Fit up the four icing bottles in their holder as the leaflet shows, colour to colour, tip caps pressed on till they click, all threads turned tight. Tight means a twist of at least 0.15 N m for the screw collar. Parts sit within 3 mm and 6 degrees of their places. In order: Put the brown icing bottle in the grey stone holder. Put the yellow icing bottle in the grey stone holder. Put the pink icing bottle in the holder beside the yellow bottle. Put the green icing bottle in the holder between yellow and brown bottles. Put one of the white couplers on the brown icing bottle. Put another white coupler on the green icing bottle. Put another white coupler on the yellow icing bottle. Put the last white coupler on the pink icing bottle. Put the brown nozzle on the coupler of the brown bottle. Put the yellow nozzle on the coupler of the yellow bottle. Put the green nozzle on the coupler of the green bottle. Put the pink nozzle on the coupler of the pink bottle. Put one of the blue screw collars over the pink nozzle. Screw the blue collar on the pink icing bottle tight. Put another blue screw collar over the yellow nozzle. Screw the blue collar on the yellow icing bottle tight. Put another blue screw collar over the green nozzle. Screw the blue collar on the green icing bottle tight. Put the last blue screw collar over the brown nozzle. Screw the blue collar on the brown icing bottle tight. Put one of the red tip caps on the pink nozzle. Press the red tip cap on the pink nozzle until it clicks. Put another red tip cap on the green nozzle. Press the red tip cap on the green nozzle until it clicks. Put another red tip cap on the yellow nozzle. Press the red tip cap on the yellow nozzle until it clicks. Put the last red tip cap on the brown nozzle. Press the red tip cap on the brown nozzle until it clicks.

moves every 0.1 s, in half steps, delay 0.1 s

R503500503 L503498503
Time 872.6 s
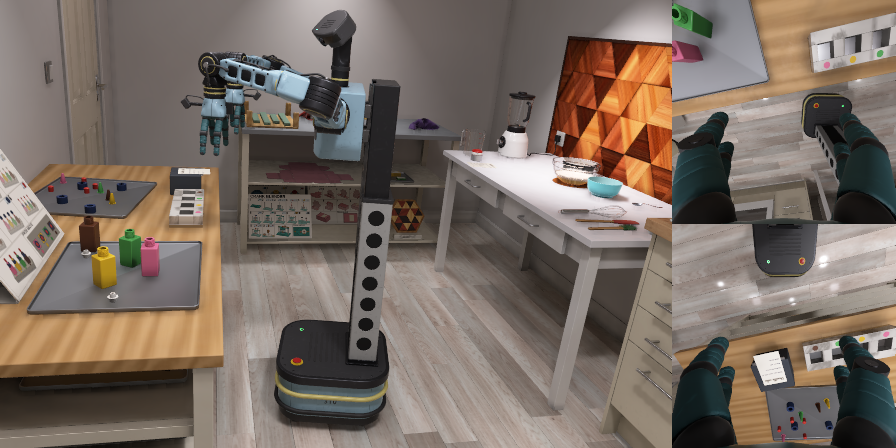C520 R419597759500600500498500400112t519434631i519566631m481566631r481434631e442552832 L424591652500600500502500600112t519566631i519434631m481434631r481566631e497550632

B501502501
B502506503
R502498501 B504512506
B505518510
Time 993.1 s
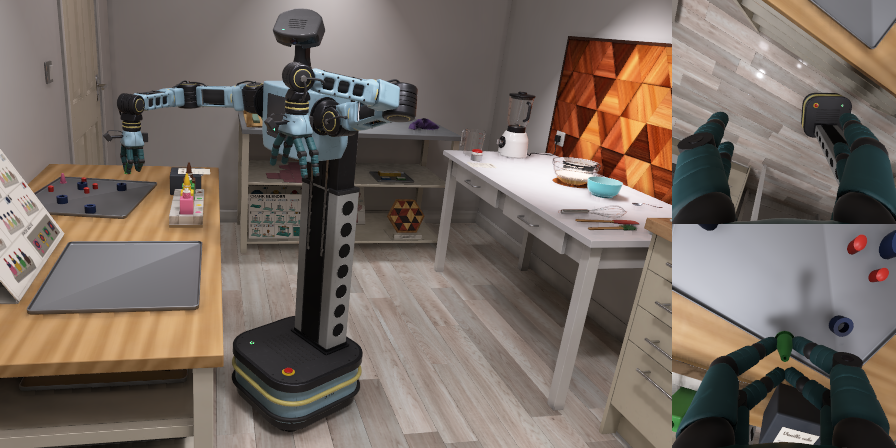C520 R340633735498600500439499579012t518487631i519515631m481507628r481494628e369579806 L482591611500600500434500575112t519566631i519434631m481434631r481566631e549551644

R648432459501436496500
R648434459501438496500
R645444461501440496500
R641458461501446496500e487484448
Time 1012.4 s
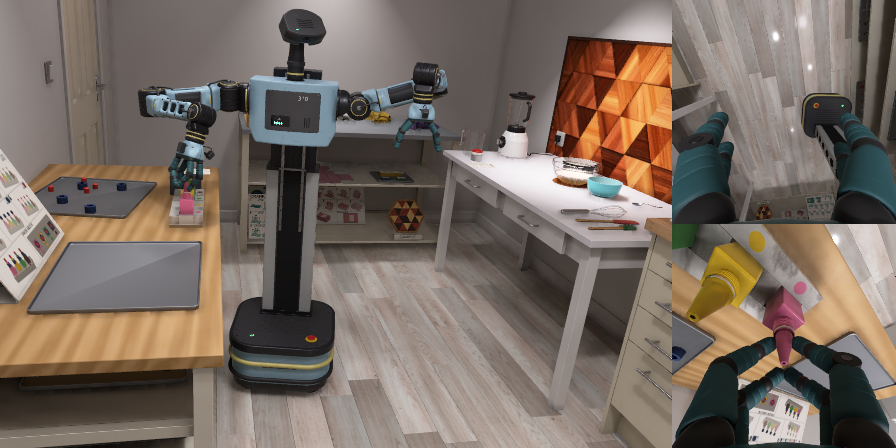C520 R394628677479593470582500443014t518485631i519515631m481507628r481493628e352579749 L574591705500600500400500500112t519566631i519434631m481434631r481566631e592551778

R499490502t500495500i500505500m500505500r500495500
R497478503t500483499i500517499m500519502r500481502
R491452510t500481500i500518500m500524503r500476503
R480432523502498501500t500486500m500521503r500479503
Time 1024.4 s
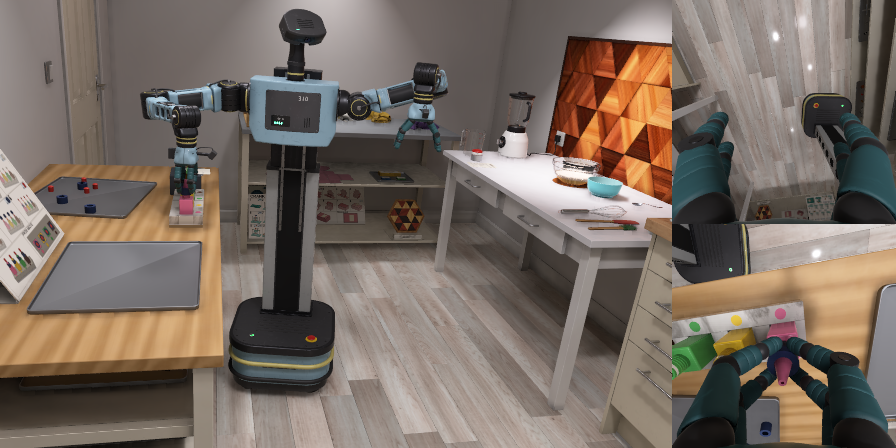C520 R396632680498600501495501400003t519491629i519510629m481513630r481486630e356580744 L574591705500600500400500500112t519566631i519434631m481434631r481566631e592551778

R497504501500646500500
R497504501500646500500
R497504501500646500500e500500500
R499504504500646500500
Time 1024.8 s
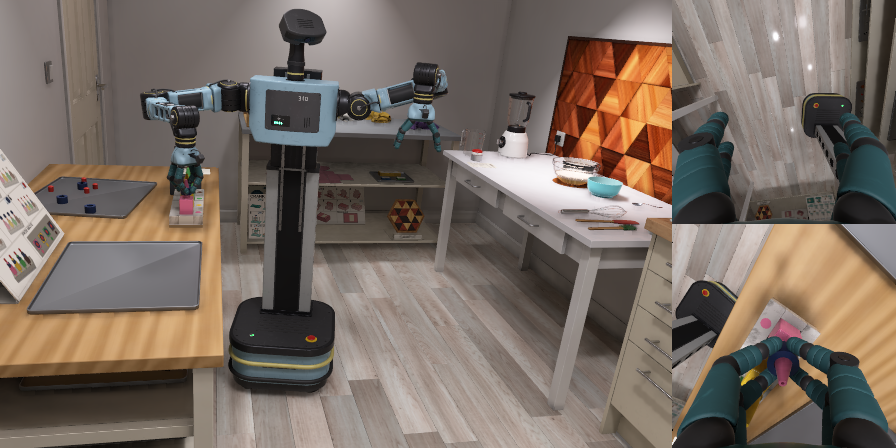C520 R396632680500600502424501436003t519491629i519510629m481513630r481486630e356580744 L574591705500600500400500500112t519566631i519434631m481434631r481566631e592551778

R499504504500646500500
R499504504500646500500
R499504502500646500500
R499504502500640500500
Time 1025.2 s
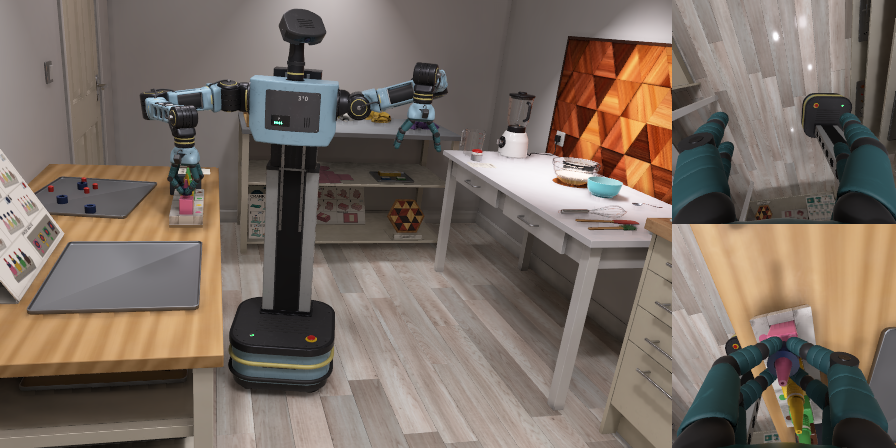C520 R396632680501600502401501512003t519491629i519510629m481513630r481486630e355580744 L574591705500600500400500500112t519566631i519434631m481434631r481566631e592551778

R499502502500602500500
hold
hold
hold
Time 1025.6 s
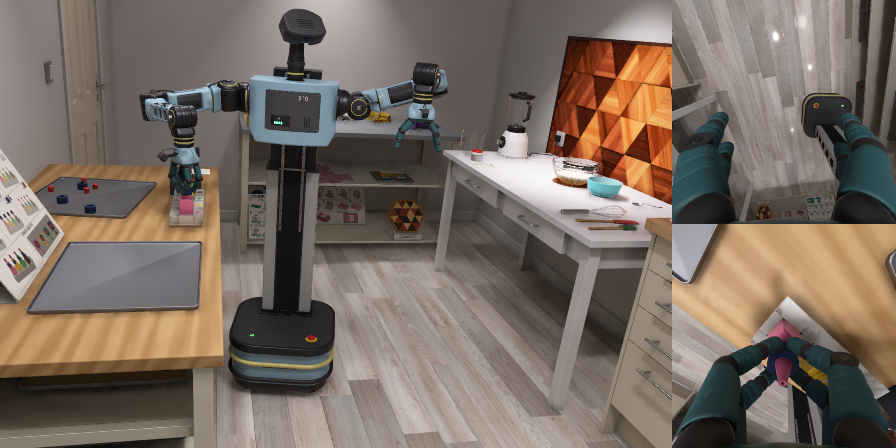C520 R396632680502600501421501561003t519491629i519510629m481513630r481486630e355581745 L574591705500600500400500500112t519566631i519434631m481434631r481566631e592551778

hold
hold
R499500502
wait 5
R499500502
hold
Ri500489496
R499502502500496500500t499501499i500495498m500494497r500507497
R500502500500488500500t499493501i500505501m500502500r500498500
R502504501500458500500t499488502i500510502m500508501r500493501
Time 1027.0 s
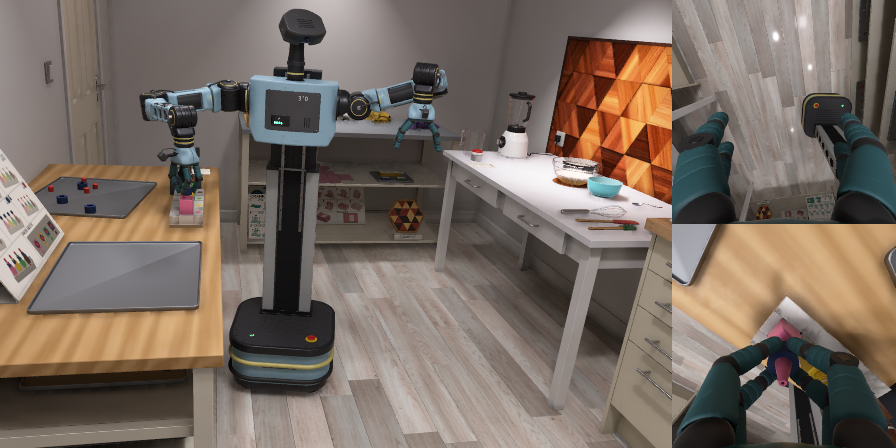C520 R396632680502600501421501562004t519491629i519511630m481513630r481486630e355581745 L574591705500600500400500500112t519566631i519434631m481434631r481566631e592551778

R502502501500426500500t499488502i500511501m500509501r500492501
R499502502500392500500t499489501i500509501r500492500
R499498502498370499500t500496500i500504500m500504500r500496500
R499498504498358499500t501500500m500501500r500499500
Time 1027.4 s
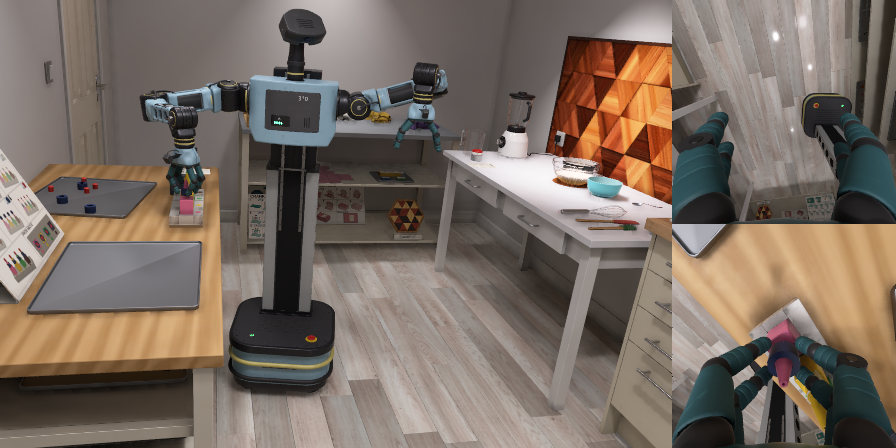C520 R396633680502600502405501532026t518478631i519520631m481521631r481479631e355582744 L574591705500600500400500500112t519566631i519434631m481434631r481566631e592551778

R499498502498354499500t500502500e501492498
R499498502500352500500r500501500
R499498502500352500500
R499500502500352500500
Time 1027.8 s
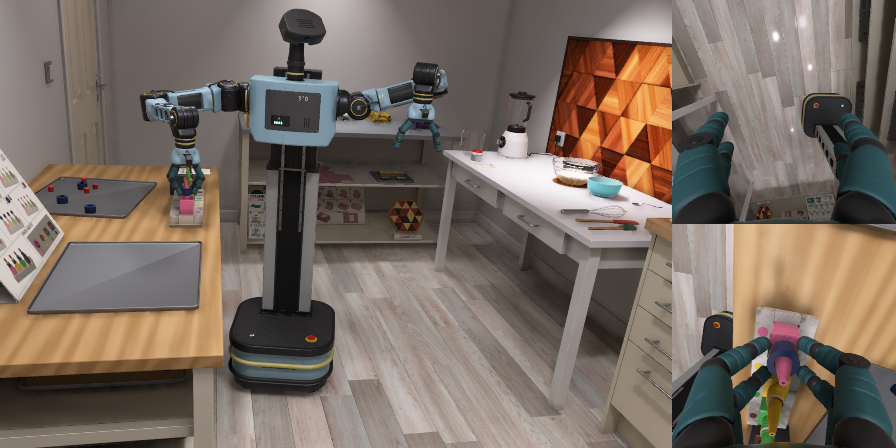C520 R396633680500600502412501453027t519478631i519522631m481522631r481478631e355581744 L574591705500600500400500500112t519566631i519434631m481434631r481566631e592551778

R499500502500352500500
R499500502500352500500
R499498502500352500500e501494498
R499498502500352500500
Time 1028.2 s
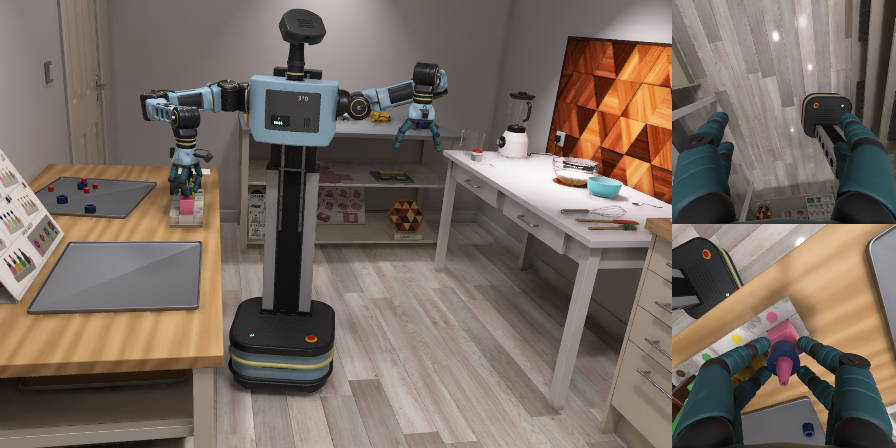C520 R396633680498600501476501403027t518478631i519522631m481522631r481478631e356581744 L574591705500600500400500500112t519566631i519434631m481434631r481566631e592551778

R499498502500352500500
R499498502500352500500
R499500504500352500500
R499500504500352500500e497496503
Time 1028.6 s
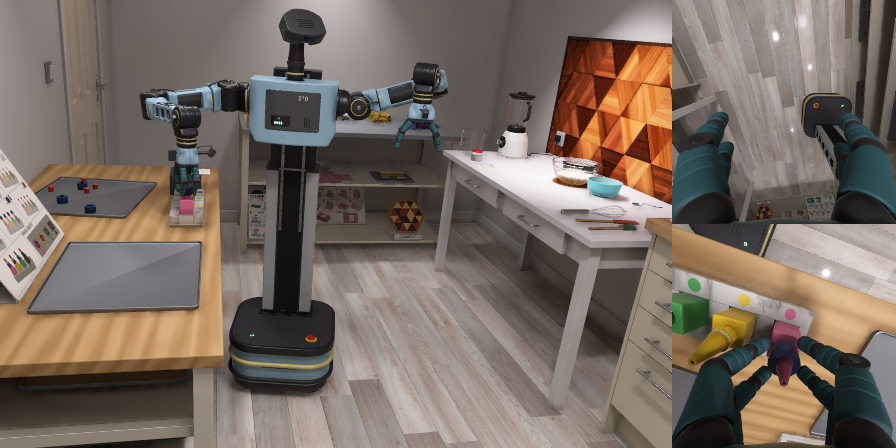C520 R396632680498600500557501418027t518478631i519522631m481522631r481478631e355580744 L574591705500600500400500500112t519566631i519434631m481434631r481566631e592551778

R499500504500352500500
R499498502500352500500
R499498502500352500500
R499498502500352500500e501494498
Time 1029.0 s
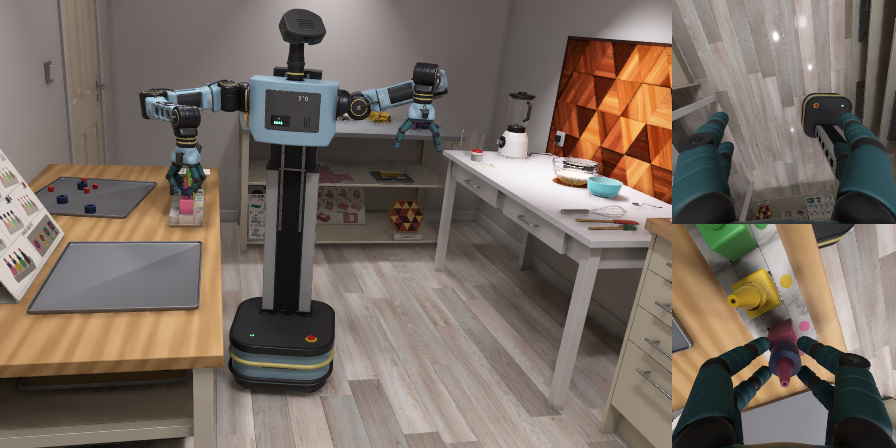C520 R396633680499600498599501488027t518478631i519522631m481522631r481478631e354580745 L574591705500600500400500500112t519566631i519434631m481434631r481566631e592551778

R499498502500352500500
R499498502500352500500
R497498501500352500500
R497500501500352500500
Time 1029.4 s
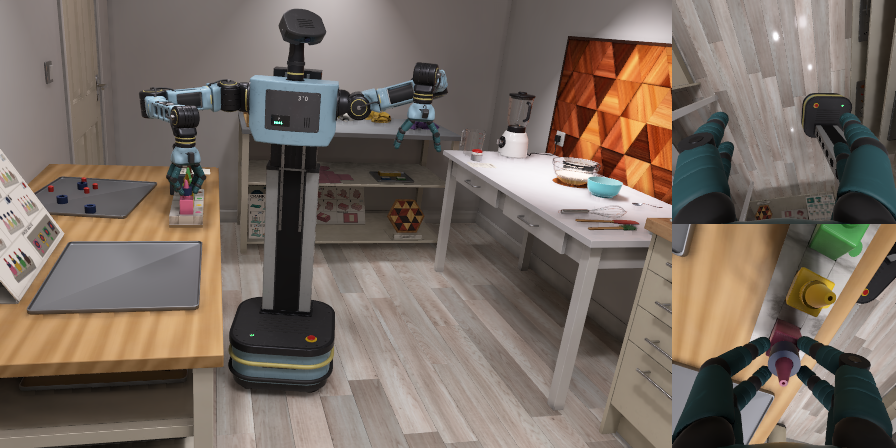C520 R396632680501600498575501566027t518478631i519522631m481522631r481478631e354579746 L574591705500600500400500500112t519566631i519434631m481434631r481566631e592551778

R499500502498352499500
R499500502498352499500e501494498
R499498502498362499500
R499498502500402500500
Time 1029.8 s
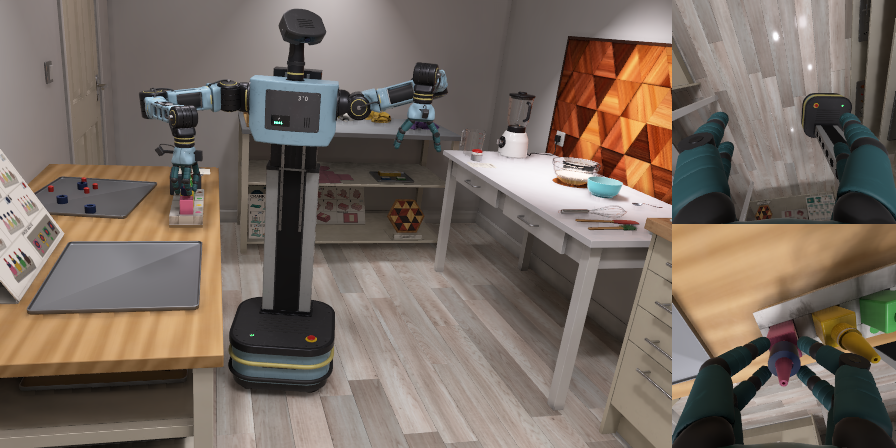C520 R396632680502600499501501600027t518478631i519522631m481522631r481478631e354580746 L574591705500600500400500500112t519566631i519434631m481434631r481566631e592551778

hold
hold
hold
hold
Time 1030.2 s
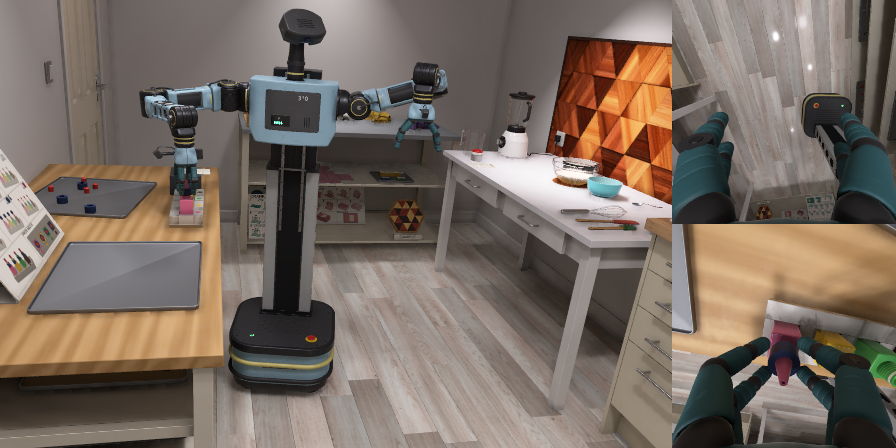C520 R396632680502600500459501591027t518478631i519522631m481522631r481478631e354579745 L574591705500600500400500500112t519566631i519434631m481434631r481566631e592551778

Rt500501500i500499500r500501500
R499500504498502499500t500505500i500495500m500490500r500505500
R499500502500508500500
R499500502500526500500t500505500i500495500m500496500r500505500
R497498501500550500500t500505500i500495500m500496500r500505500
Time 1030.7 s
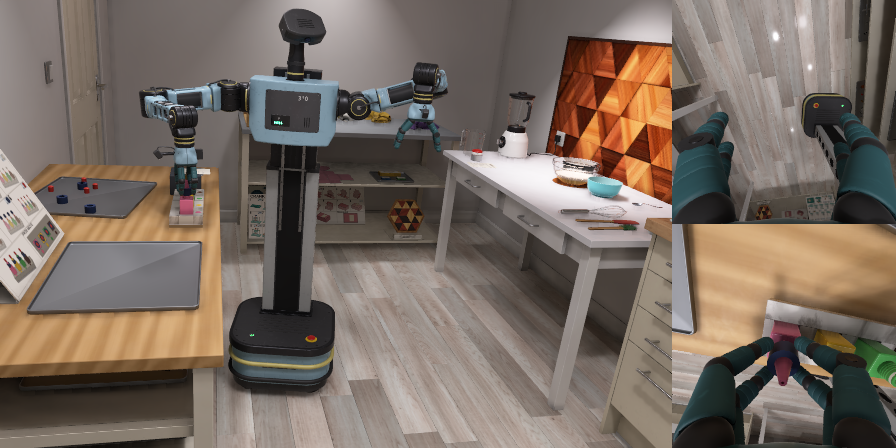C520 R396632680502600500461501592019t518483631i519518631m481515631r481482631e354579745 L574591705500600500400500500112t519566631i519434631m481434631r481566631e592551778

R499500502500588500500t500505500i500495500m500501500r500505500
R499500502500618500500t500501499i500498499m500497499r500502499
R499500502500640500500t500504498i500494497m500491497r500506497
R499500502500648500500t500507497i500489495m500485494r500511495e500500500
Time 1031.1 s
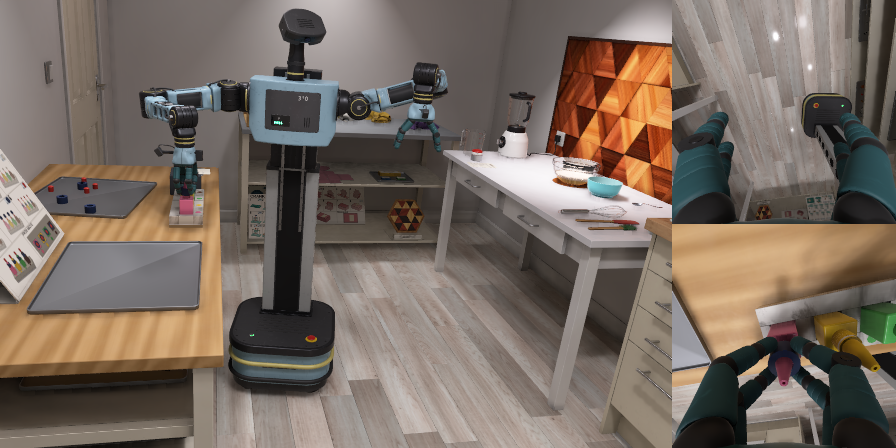C520 R396632680502600499510501600013t518486631i519515631m481515631r481486631e354579746 L574591705500600500400500500112t519566631i519434631m481434631r481566631e592551778

R499500502499652502500t500508497i500488495m500485494r500512495
R499498502500652500500t500508497i500488495r500513495
R499498502500652500500m500488495
R499498502500652500500i500489496e504500495
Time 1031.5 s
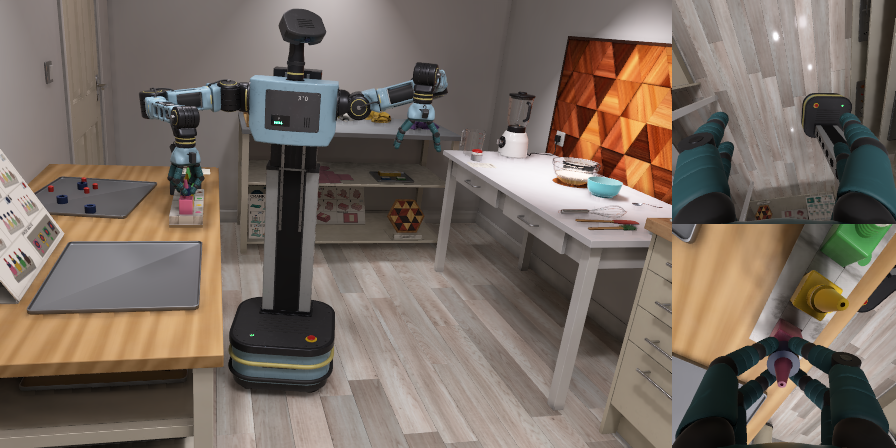C520 R396633680500600498582501558009t519487630i519512630m481511630r481488630e354580746 L574591705500600500400500500112t519566631i519434631m481434631r481566631e592551778

R499500502500652500500
R499500502500652500500
R499500502500652500500
R499500502500652500500e504500495
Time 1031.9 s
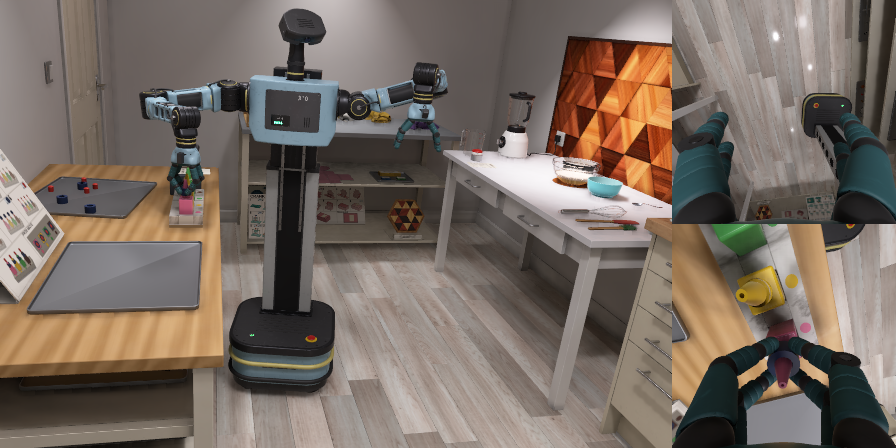C520 R396633680498600499597501476008t519487630i519512630m481511630r481488630e355580745 L574591705500600500400500500112t519566631i519434631m481434631r481566631e592551778

R499498502500652500500
R499498502500652500500
R499500502500652500500
R499500502500652500500
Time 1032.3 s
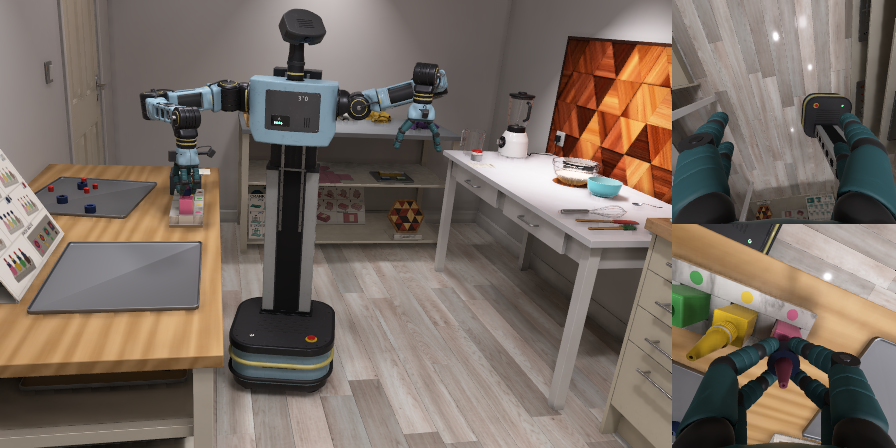C520 R396633680498600501544502410008t519487630i519512630m481511630r481488630e355580744 L574591705500600500400500500112t519566631i519434631m481434631r481566631e592551778

R499500502498652499500e504502495
R499500502497652501500
R499500502499652502500
R499500502500652500500
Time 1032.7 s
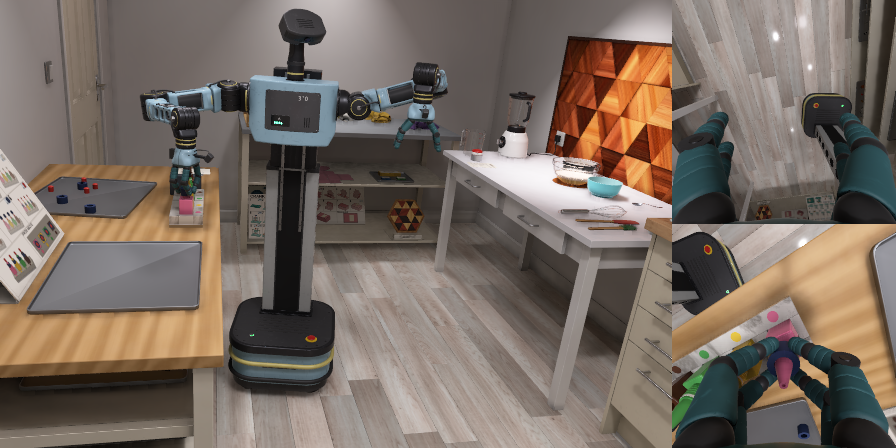C520 R396633680499600502461501408008t519487630i519512630m481511630r481488630e356581744 L574591705500600500400500500112t519566631i519434631m481434631r481566631e592551778

R499500502500652500500e500500500
R499500502498652499500
R499500502500652500500
R499500502500652500500
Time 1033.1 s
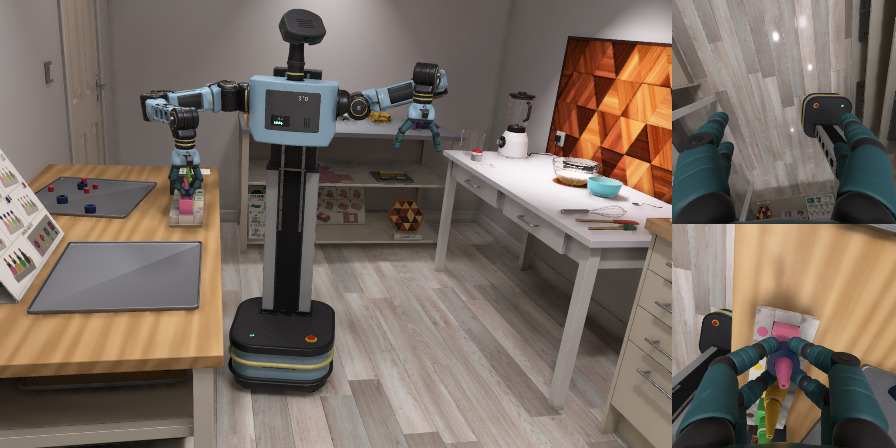C520 R396633680500600502405501470008t519488630i519512630m481511630r481488630e356581744 L574591705500600500400500500112t519566631i519434631m481434631r481566631e592551778

R499500502500652500500
R499500502500644500500e497496503
R499500502500604500500
hold
